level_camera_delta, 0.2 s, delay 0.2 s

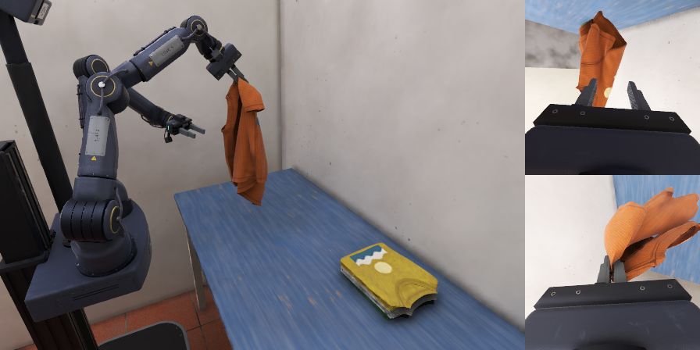R -70 145 1074, 60 75 28, -72 66 -21, 4. L -286 364 1240, 87 26 -42, 44 1 90, 55. Base. Camera 731, -2 42 91, 100 4 0

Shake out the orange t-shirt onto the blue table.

R500498499498500499502 L500501499500501500500 B500500500
